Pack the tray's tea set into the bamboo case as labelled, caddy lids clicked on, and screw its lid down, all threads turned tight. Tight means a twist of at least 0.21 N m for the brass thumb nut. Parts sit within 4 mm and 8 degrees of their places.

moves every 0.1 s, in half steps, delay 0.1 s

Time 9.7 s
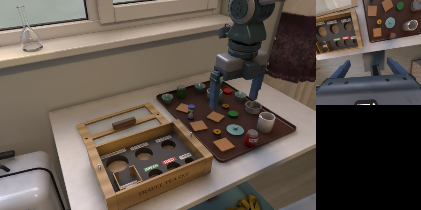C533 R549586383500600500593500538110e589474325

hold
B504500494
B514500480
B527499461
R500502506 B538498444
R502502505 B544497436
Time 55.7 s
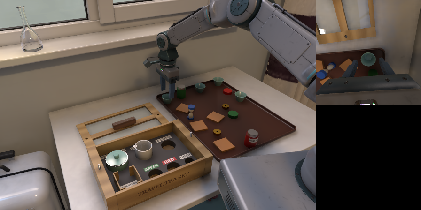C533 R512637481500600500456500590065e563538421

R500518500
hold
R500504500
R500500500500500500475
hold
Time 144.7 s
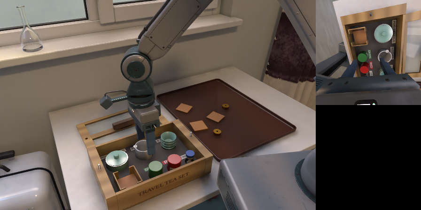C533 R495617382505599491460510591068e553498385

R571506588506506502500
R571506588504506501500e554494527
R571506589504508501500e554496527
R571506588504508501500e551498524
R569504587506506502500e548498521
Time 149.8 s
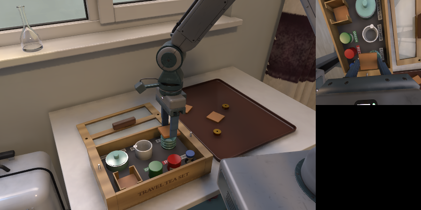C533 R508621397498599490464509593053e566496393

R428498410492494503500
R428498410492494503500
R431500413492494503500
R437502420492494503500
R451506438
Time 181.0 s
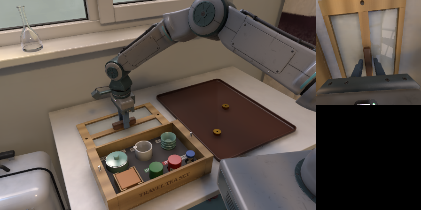C533 R469644439500600501452499588032e536539405

hold
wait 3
R500488500
R500474500
R500446500
R501422498
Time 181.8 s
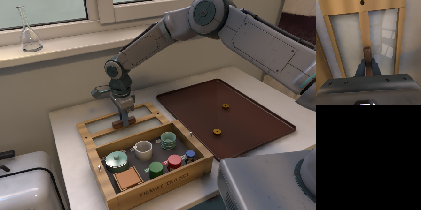C533 R469643439500600500452500588017e536537404

R508410486
R516414470
R528434444
R537454422
R542470407500502500500
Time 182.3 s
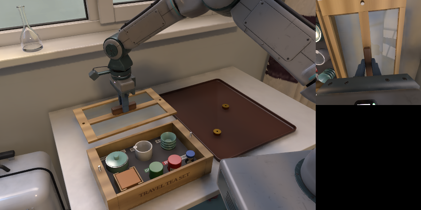C533 R472623433500600501452499588017e542521400

R546478404
R546484402498502499500e528440461
R546484404e526446461
R546484404e522448455
R545486406501502498500e519452451
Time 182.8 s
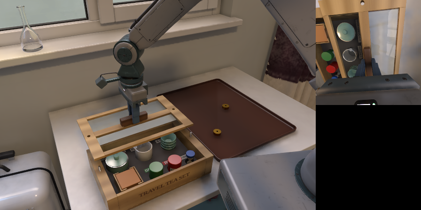C533 R484618408499600501453499588017e549503389

R543492411e515460454
R537496422
R528504444498500499500
R516508465
R508508486
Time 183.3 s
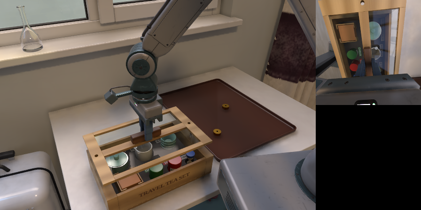C533 R493617387500600501454499589017e553493378

R502506494
hold
R500500500
hold
hold
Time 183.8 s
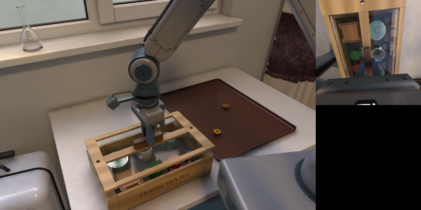C533 R494619385500600500454500589017e552494378

hold
R500506500
R500516500
R500520500
R500520500
R502520501
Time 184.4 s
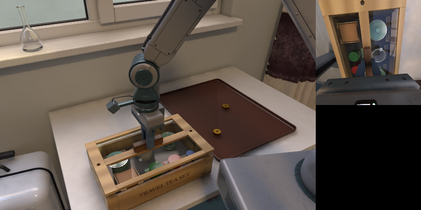C533 R494622385500600500454500589017e550495378

R500520500
R500512500
hold
hold
hold
R500500500500500500516
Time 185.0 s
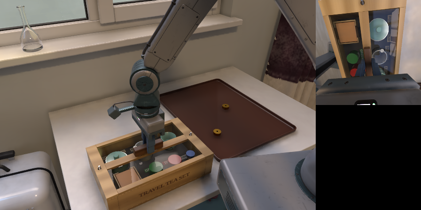C533 R494626385500600500454500589017e548497379

hold
hold
hold
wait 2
R500486500
R502472501
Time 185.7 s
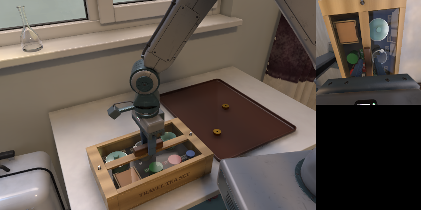C533 R494626385500600500454500589033e548497379

R506450502
R512436507500496500508
R534446524500486500500
R561468541500476500500
R580496554500470500500
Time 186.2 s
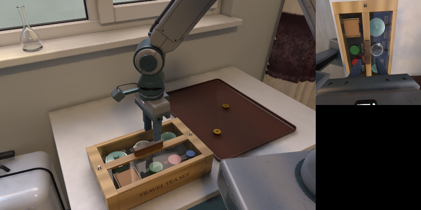C533 R499613388500600501448499586041e557491377

R587512559500468500500
R588524560500466500500
R590526561500466500500
R591526559500466500500
R588524560501468498500
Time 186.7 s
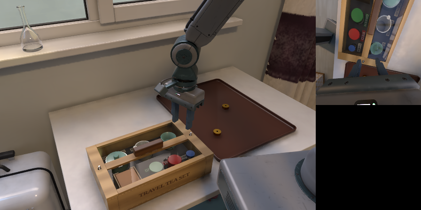C533 R522617404499600501426499567041e572489384

R588526560501468498500
R587526559500466500500
R587530557500466500500
R585536557500468500500
R571550549500474500500
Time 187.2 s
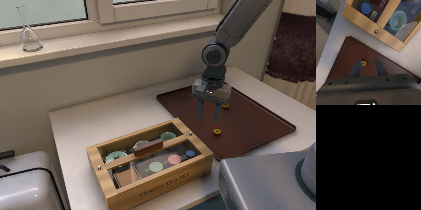C533 R545625419500600500409500542041e586492394

R554562538500480500500
R531560520501488498500
R510548508
R500528500
R498514499
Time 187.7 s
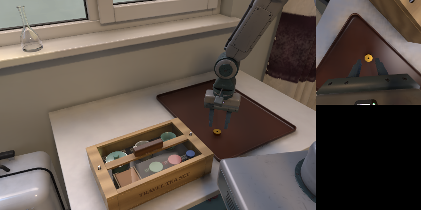C533 R555639426500600500405500530041e590501404

R500504500
R500502500
hold
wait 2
R500512500
R500524500
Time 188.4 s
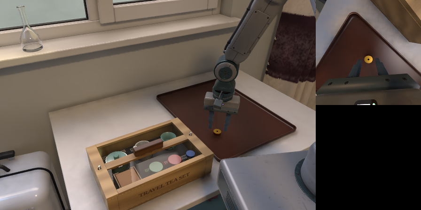C533 R555640426500600500405500530041e588502405

R500530500
R500524500
R500514500
hold
hold
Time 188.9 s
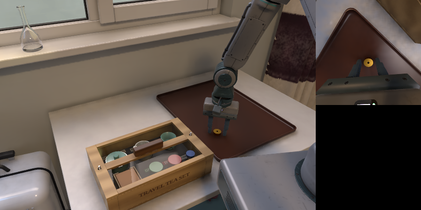C533 R555646426500600500405500530041e585506408

R502500501500500500477
hold
R500500500
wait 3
R497490497500496500500
R492476493500492500500
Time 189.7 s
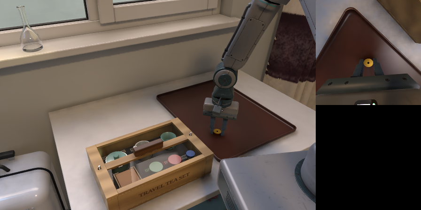C533 R555646426500600500405500530027e585506408

R479458481500478500500
R465446469500464500500
R448440456500448500500
R439440447500438500500
R434442443500432500500
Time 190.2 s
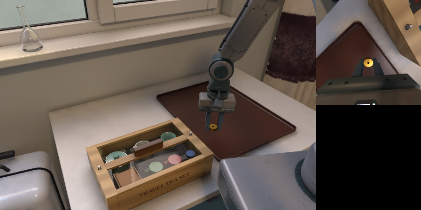C533 R547635420500600501400500505027e587499402

R434444443498432499500
R437450446498436499500
R443458452499444502500
R456474464499458502500
R473488477498472499500
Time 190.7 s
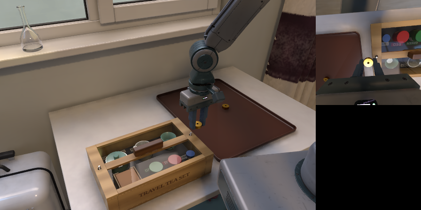C533 R531621406500600501414501450027e586494396

R485498488498484499500
R493502495
hold
R500502500
hold
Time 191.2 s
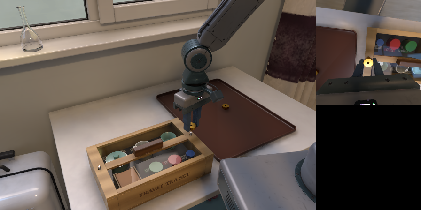C533 R527620402500600500422501438027e584495397

hold
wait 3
R500506500
R500512500500498500500
R500516500
R501516498
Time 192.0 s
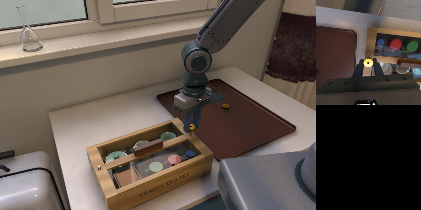C533 R527622402500600500422500438027e584495398

R501514498
R502512501
hold
hold
hold
